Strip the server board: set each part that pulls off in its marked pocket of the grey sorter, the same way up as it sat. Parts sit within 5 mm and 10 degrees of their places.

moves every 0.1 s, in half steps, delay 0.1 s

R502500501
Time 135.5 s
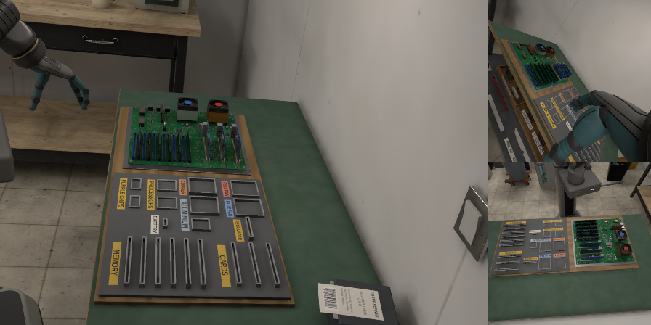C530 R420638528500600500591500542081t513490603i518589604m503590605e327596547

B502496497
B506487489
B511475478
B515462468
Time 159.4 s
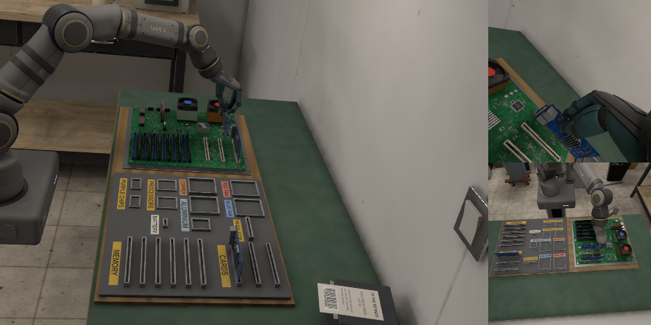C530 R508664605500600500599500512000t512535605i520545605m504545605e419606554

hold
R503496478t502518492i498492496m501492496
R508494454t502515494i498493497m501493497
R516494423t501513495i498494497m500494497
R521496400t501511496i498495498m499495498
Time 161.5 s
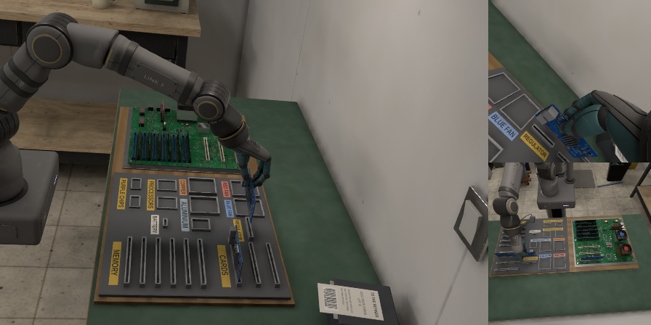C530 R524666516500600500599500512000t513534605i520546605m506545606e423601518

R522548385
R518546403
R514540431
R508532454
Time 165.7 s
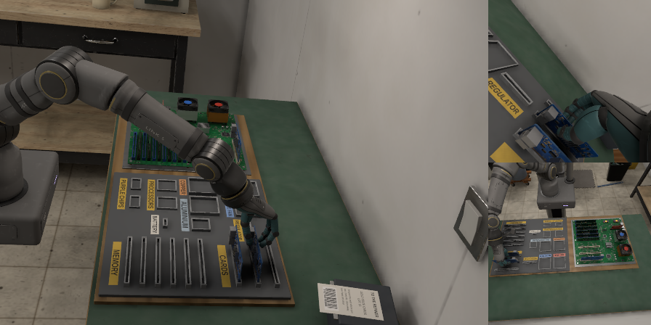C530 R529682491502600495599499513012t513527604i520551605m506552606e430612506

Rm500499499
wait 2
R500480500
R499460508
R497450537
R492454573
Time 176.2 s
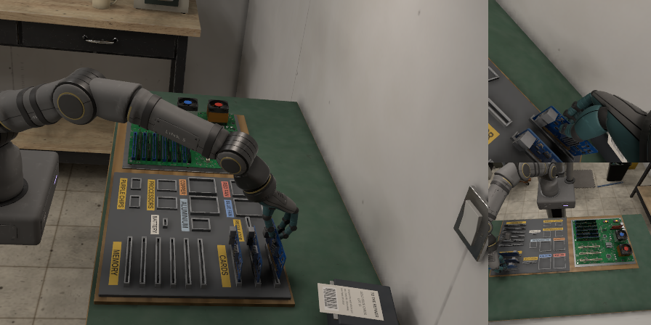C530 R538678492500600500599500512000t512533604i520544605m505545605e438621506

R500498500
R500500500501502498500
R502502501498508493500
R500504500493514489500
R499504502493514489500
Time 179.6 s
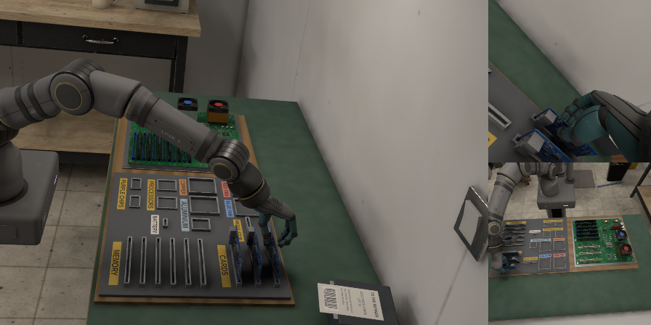C530 R539682492506600496600494505012t513527604i521552605m506551605e436618508

R480452536500498500500
R466458567501498503500
R450474599501498503500
R440488617501498503500
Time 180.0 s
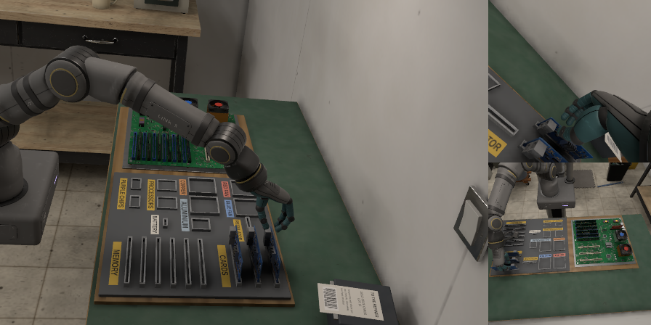C530 R535675498506600496600494505011t513528604i520551605m506551605e433613511

R434498628501498503500
R432504629501496503500
R433506632
R434506630501496504500
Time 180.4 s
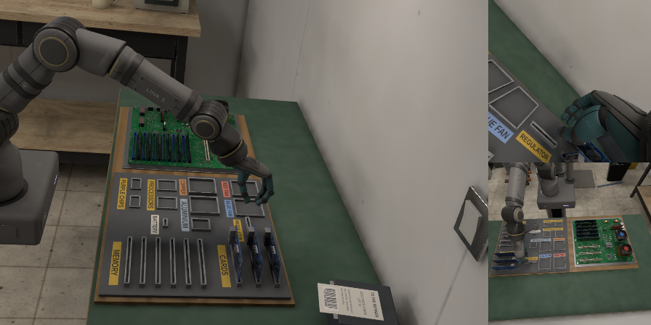C530 R525675519505600497600495507011t513528604i520551605m506551605e425602520

R434506630503498505500
R434506630503498505500
R434506630503498503500
R434506630501496503500
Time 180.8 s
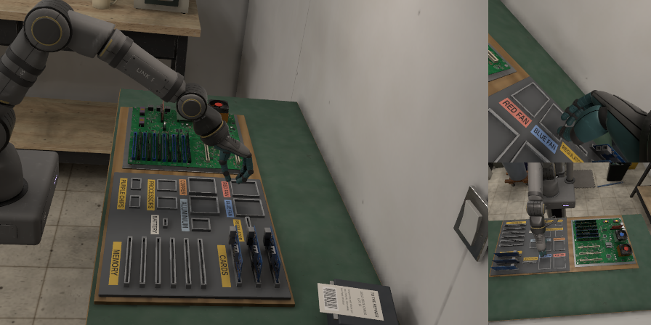C530 R514676541503600498600497508011t513528604i520551605m506551605e417597530

R431506631501496503500
R433506632
R434506630501498503500
R434506630503498503500
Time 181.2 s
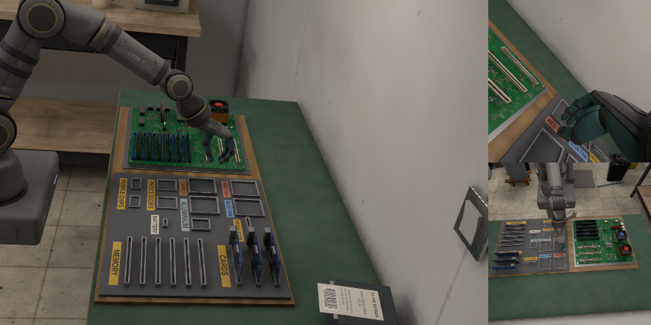C530 R504677563503600498599498510011t513528604i520551605m506551605e410595539

R434506630
R434506628503498503500
R440506615501498503500
R450508599501496503500
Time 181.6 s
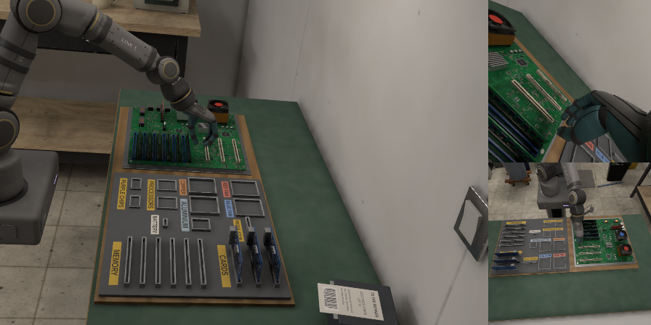C530 R493678584501600500599499511011t513528604i520551605m506551605e405595547

R462512572
R474516548
R486514525
hold
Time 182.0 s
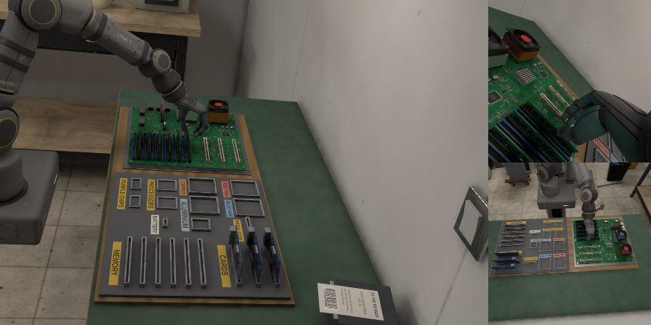C530 R487680597500600500599500512011t513528604i520551605m506551605e403597553

R499502502
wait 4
R501500496
hold
hold
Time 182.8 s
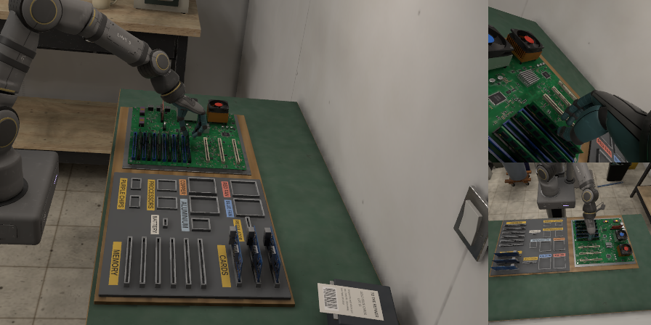C530 R487681597500600500599500512011t513528604i520551605m506551605e403597554

R501516496
R501532496
R501538496
R501532498
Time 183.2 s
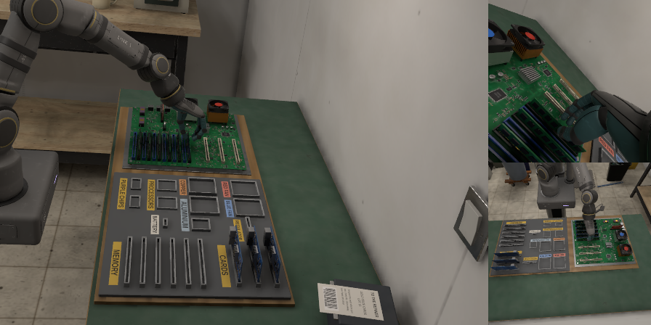C530 R487684597500600500599500512011t513528604i520551605m506551605e403598554

R501520498
hold
hold
Rt500502500i500497500m500498500
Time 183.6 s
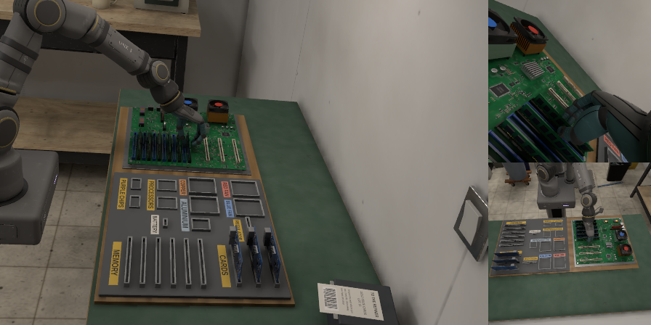C530 R487688597500600500599500512011t513528604i520551605m506551605e404599556

Rt500505500i500495500m500496500
Rm500496500
Rt500505500i500495500m500496500
Rt500504500i500495500m500495500
Ri500500499
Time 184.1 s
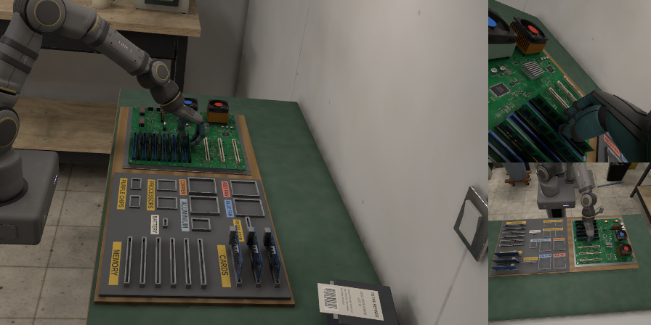C530 R487688597500600500599500512002t513532605i520547606m506547605e404599556

Rt500504498i499497498m500499499
Rt501511495i498493497m499496497
Rt502518492i498489496m499493495
Rt502519492i498489496m499491496
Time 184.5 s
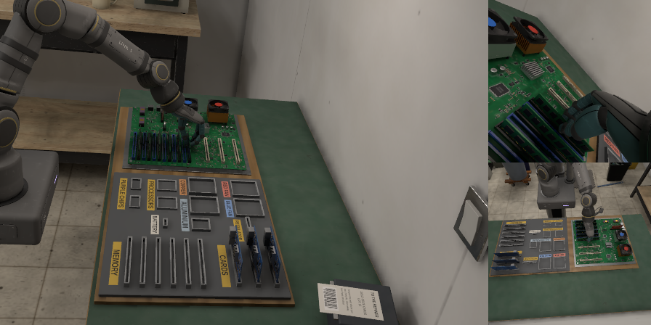C530 R487688597500600500599500512000t513534604i520546605m506546605e404599556

Rm499492496
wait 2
R501494498
R501490498
R501484498
R501478498
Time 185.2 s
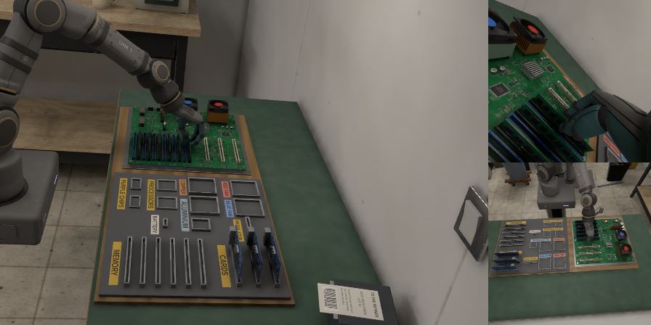C530 R487687597500600500599500512000t513534604i521545606m505545605e404599556

R501468498
R501468498
R501462498
R501458498
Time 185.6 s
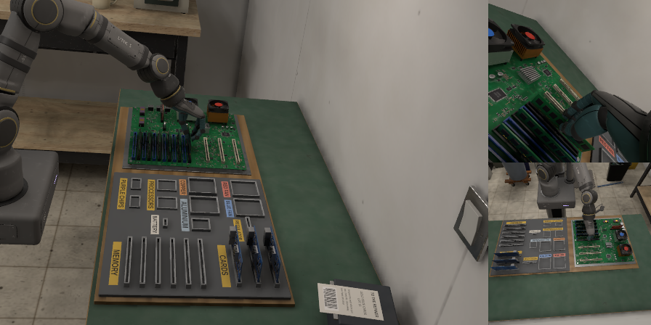C530 R487683597500600500599500512000t513534604i521545605m505545605e403598554

R500466500
R501480498
hold
hold
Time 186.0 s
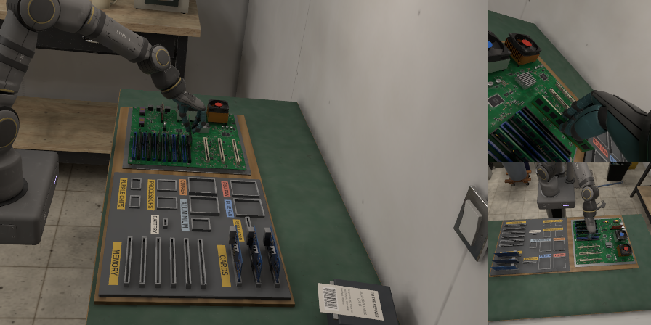C530 R487678597500600500599500512000t513534604i521545605m505545605e402596552

hold
R498496479t502516493m500493496
R493494456t501512495i498492497m500495497
R489494423t501510496i498494497m500496498
R486496397t501508497i498495498m499497499
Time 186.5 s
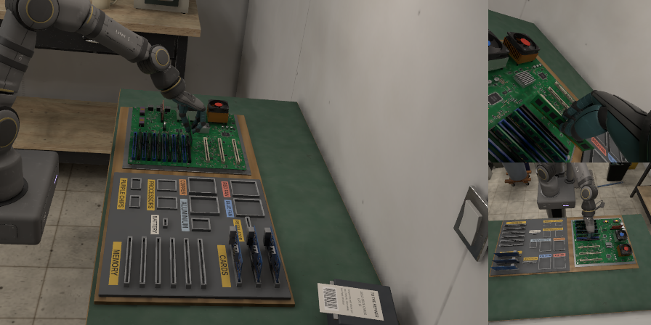C530 R486677595500600500599500512000t513534604i521544605m506546605e401595550

R482498377t501507498
R480500364t501506498i499496499m499498499
R478500359t501505499i499496499
R479502355i499497499
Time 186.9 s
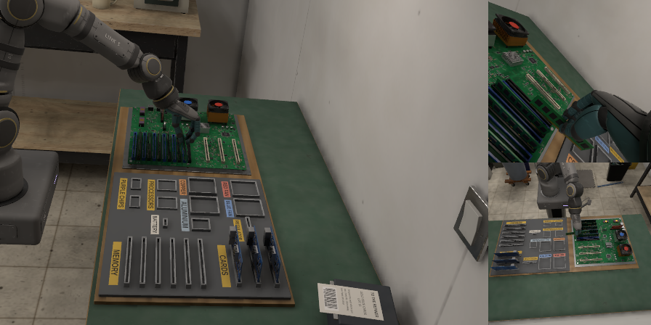C530 R483677577501600501599499512000t513533604i520545605m505546605e397591539

R479504355t501505499m500498499
R480506357
R480508357t501504498
R480508357
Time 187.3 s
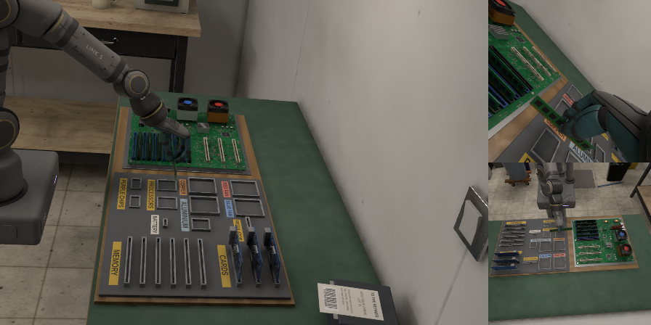C530 R479678553501600501599499512000t513533605i520545606m505546605e391588526

R479508355e469504432
R480508357i500498499e470508423
R478510357t501504499e470514417
R478512357e470520417
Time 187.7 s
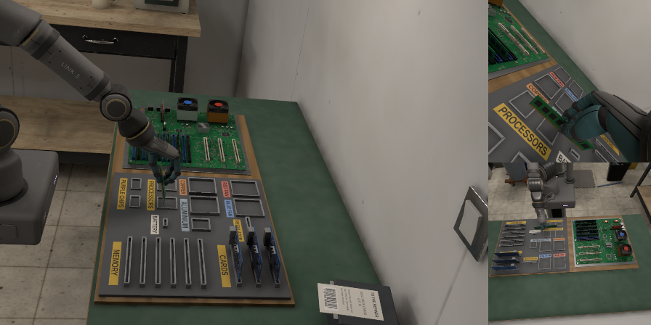C530 R476679530501600501599499512000t513533604i520545605m505546605e385588515

R478512357m500499499e466526416
R478510357e465532418
R478510357e463538419
R478510359e463542425
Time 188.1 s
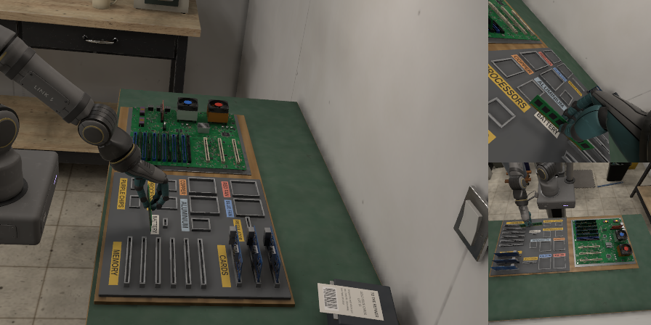C530 R472680506501600501599499513000t513533604i520545605m505546605e379592501

R479512374e468542435
R482512391e475536448
R487514420e485528462
R492516447e494520473
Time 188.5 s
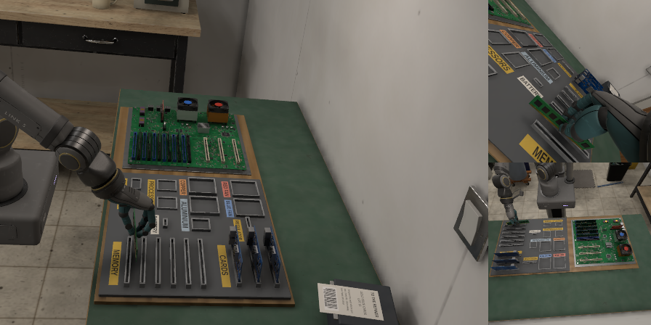C530 R468682485501600501599499513000t513533604i520545605m505546605e373599489

R496514472e499512485
Re502504494
hold
hold
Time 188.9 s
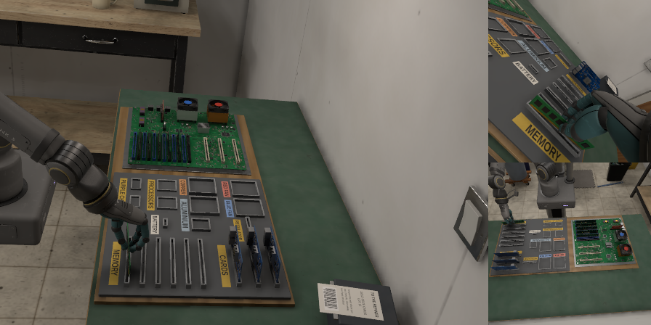C530 R466685478500600501599500512000t513533604i520545605m505546605e372602486

hold
hold
hold
R501500503
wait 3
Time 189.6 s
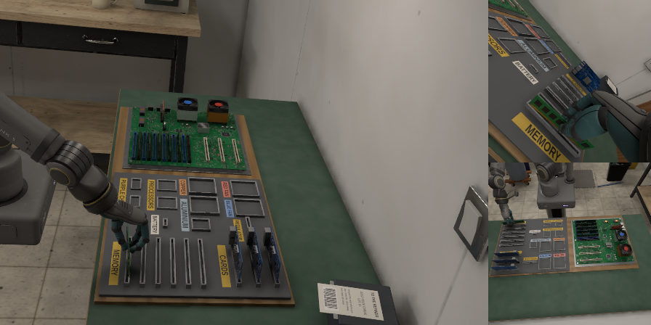C530 R466685478500600500599500512000t513533604i520545605m505546605e373602486

R502502501501508498500
R503504499502514494500
R503506499500516494500
R501506498
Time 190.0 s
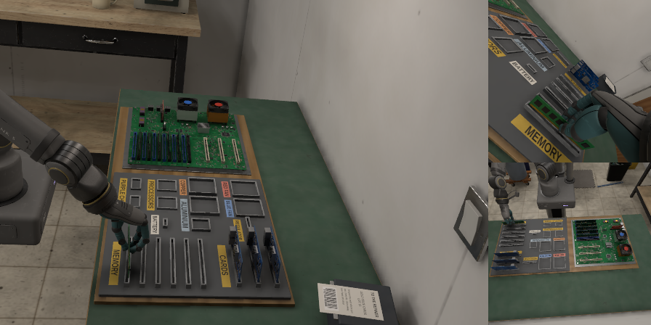C530 R467685478502600501600498508000t513533604i520545605m505546605e373601487

R501508498501506498500
R502508501
R502510501
R502508501
